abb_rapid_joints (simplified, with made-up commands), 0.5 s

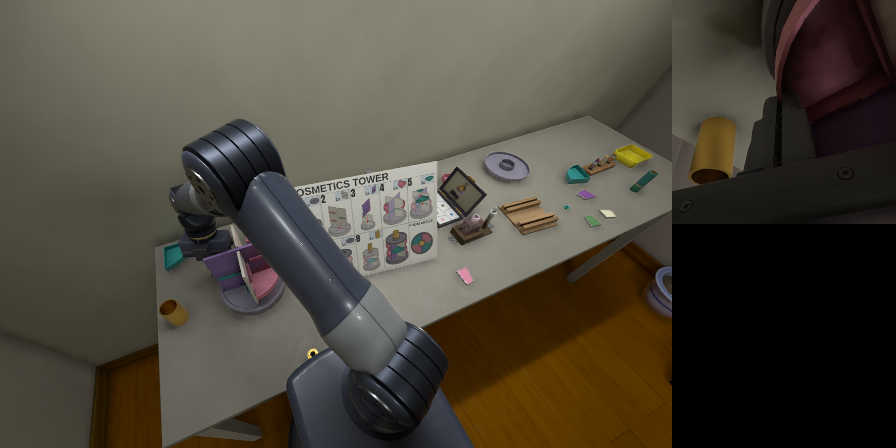R joints -27 56 70 13 66 40, 477 270 87, -27 10 -96, -32 -95 0, 2. Torso joints 521. Base. Camera 11 125 760, 57 -25 -78, -39 -92 0
MoveAbsJ [-27.4,55.9,70.4,13.4,65.9,39.5], v10, fine, tool0;
g_MoveTo 2.2;
Set_torso [520.9];
Set_base [0.0,0.0,0.0];

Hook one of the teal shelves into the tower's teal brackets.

MoveAbsJ [-27.5,56.0,70.4,13.4,65.9,39.6], v10, fine, tool0;
g_MoveTo 12.2;
Set_base [0.0,0.1,0.0];
